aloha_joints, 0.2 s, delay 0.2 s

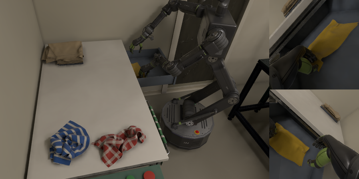R joints 89 36 -133 79 56 -8 50, 578 -196 768, 5 4 -100, 86 51 7, 56, tips 15 12 124, 21 82 125, 4 82 125, -13 83 122, -27 85 109. L joints 43 7 -89 71 5 -70 94, 475 -18 649, 3 1 -100, -99 -16 -3, 12, tips 15 -33 124, 21 -60 125, 4 -61 126, -13 -61 122, -28 -63 110. Torso joints 416. Base. Camera 406 1423 1759, 7 -74 -66, -99 -15 6
[0.754, 0.114, -1.547, 1.239, 0.085, -1.230, 1.634, 0.13, 0.015, -0.033, 0.124, 0.021, -0.060, 0.125, 0.004, -0.061, 0.126, -0.013, -0.061, 0.122, -0.028, -0.063, 0.110, 1.552, 0.624, -2.328, 1.380, 0.984, -0.144, 0.866, 0.58, 0.015, 0.012, 0.124, 0.021, 0.082, 0.125, 0.004, 0.082, 0.125, -0.013, 0.083, 0.122, -0.027, 0.085, 0.109, 0.416, 0.000, 0.000, 0.000]

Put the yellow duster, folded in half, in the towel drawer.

[0.750, 0.112, -1.548, 1.231, 0.081, -1.223, 1.636, 0.13, 0.015, -0.033, 0.124, 0.021, -0.060, 0.125, 0.004, -0.060, 0.126, -0.013, -0.061, 0.122, -0.028, -0.063, 0.109, 1.552, 0.625, -2.329, 1.380, 0.984, -0.144, 0.866, 0.58, 0.015, 0.012, 0.124, 0.021, 0.082, 0.125, 0.004, 0.083, 0.125, -0.013, 0.083, 0.122, -0.028, 0.084, 0.110, 0.416, 0.000, 0.000, 0.000]
